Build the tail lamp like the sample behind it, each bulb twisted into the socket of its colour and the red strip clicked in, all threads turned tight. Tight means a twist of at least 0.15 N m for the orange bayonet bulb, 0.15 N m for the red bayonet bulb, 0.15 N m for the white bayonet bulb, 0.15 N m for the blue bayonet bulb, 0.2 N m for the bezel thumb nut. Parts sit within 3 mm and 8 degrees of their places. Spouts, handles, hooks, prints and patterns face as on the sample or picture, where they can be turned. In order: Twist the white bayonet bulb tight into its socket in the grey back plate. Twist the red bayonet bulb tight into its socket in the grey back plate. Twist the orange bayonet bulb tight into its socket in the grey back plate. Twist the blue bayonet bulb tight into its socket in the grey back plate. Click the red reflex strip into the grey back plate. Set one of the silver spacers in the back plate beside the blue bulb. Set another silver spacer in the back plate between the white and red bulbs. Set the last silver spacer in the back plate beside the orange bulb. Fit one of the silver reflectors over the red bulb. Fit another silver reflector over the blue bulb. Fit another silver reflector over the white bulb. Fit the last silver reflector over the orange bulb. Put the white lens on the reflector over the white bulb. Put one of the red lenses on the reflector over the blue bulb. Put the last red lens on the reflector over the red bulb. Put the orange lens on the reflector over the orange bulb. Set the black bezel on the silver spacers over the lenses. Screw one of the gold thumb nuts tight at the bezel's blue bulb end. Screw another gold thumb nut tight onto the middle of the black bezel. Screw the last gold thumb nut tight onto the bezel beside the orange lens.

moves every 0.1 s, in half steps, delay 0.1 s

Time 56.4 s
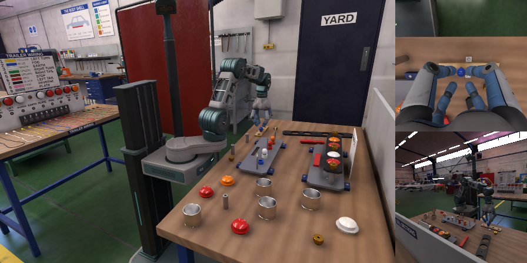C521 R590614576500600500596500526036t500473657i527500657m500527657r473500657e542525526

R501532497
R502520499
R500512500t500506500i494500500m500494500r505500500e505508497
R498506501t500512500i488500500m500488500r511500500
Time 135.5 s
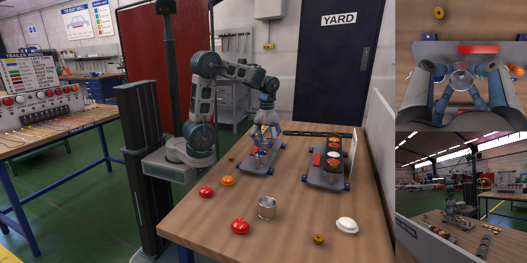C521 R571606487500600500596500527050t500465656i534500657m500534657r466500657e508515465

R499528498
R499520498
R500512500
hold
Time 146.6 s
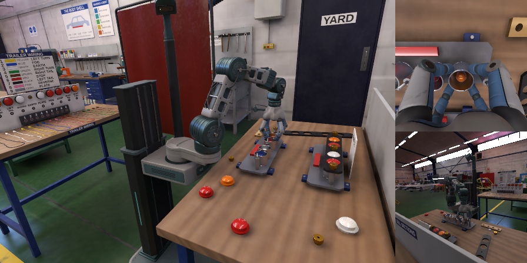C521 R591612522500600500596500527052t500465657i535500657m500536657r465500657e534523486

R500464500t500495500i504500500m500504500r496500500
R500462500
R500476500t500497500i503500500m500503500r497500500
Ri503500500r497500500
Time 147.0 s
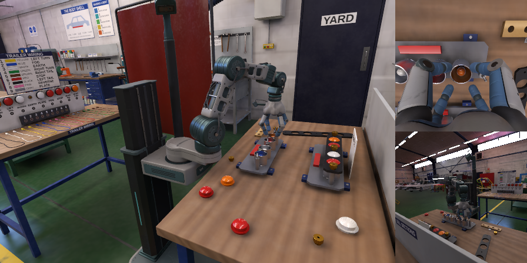C521 R591605523500600500596500527061t500460657i539500657m500540657r461500657e532521485

Rt500498501m500502501
hold
R501496497t500503501i497500501m500497501r503500501
R501482484t500503499i495500499m500495499r505500499
R502468466t500503500i497500501m500497500r503500501
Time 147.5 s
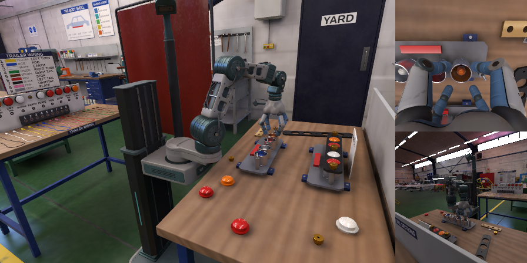C521 R591605522500600500596500527064t500458658i541500657m500542658r459500657e532521485

R505468434t500505499i494500499m500493499r506500499
R508476406t500499500i501500500m500500501r499500500
R509486390t500499500i501500500m500501500r499500500
R507494387
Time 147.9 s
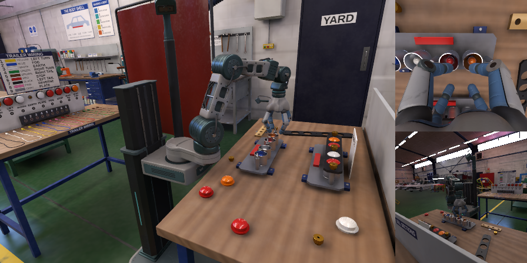C521 R592599510500600500596500527054t500463657i536500657m500536657r464500657e528519479

R508498388
R508498388e488504455
R508498388e491506456
R508496388e492506459
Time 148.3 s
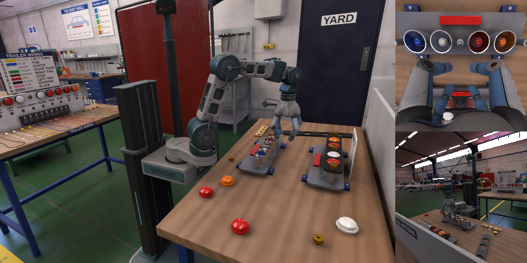C521 R594598486500600500596500527058t500461657i538500657m500538657r462500657e525519469

R509496390
R509498390
R508498388
R508498388
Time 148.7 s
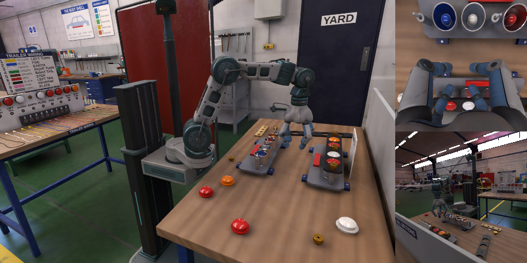C521 R596597462500600501596500527058t500461657i538500657m500538657r462500657e525520460

R510498388
R509498390
R508498388
R508498388
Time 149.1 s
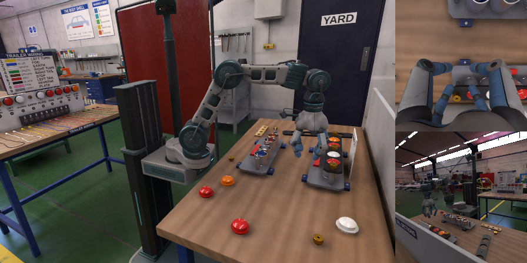C521 R598597439500600501596500527058t500461657i538500657m500538657r462500657e528523452

R508498388
R511498389
R511498389
R509500390
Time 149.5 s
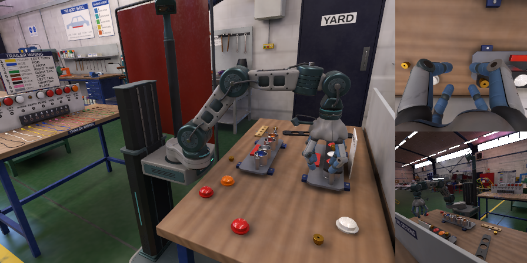C521 R600596415500600501596500527058t500461657i538500657m500538657r462500657e533529442

R509504390
R510512392
R511534409
R510552430499500498500e535560471
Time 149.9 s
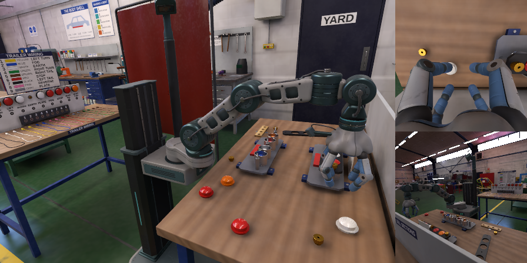C521 R601597391499600500596500527058t500461657i538500657m500538657r462500657e542541431

R505552458e518538483
R504542480
R502524495
Re497508495
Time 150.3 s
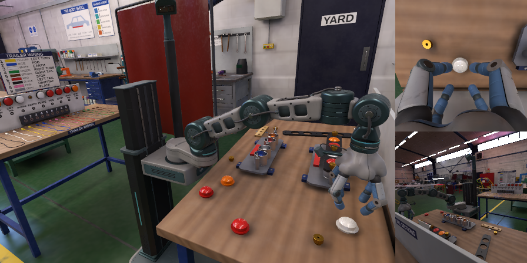C521 R602607381500600500596500527058t500461657i538500657m500538657r462500657e547551426

hold
Re500510496
hold
hold
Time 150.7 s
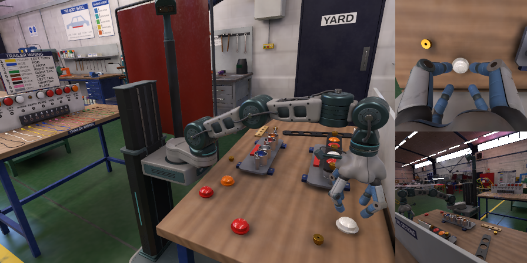C521 R602608381500600500596500527058t500461657i538500657m500538657r462500657e547551426

R497518499
R496538500
R496548500
R498548501
